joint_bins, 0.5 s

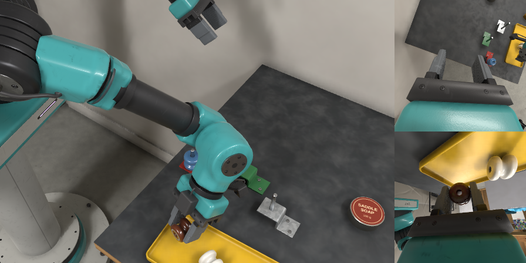R joints -19 61 81 -38 75 162, 682 -107 62, -23 -44 -87, 88 -47 1, 39. L joints 5 12 131 -136 15 -61, 588 269 273, 71 1 -71, 1 -100 0, 56. Camera 844 -470 773, -25 63 -73, 92 38 2

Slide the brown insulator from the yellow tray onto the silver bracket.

127 92 143 157 81 118 0 128 128 128 128 128 128 153
